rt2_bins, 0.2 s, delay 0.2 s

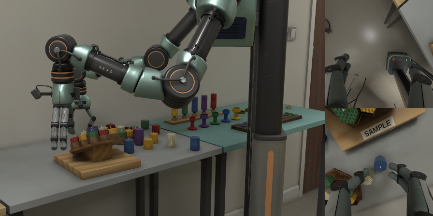R 588 -252 87, -1 0 -100, 96 29 -1, 44, tips 0 -31 146, 12 30 147, -12 30 147. L 497 412 248, 0 0 -100, 0 -100 0, 126, tips 0 75 145, 12 -74 147, -12 -74 147. Base. Camera 206 1664 608, 3 -98 -22, -100 -3 1

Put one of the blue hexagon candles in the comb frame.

0 128 128 128 128 129 128 167 128 128 128 128 128 128 128 128 128 128 128 128 128 128 128 0 128 128 128 128 128 128 128 128 128 128 128 128
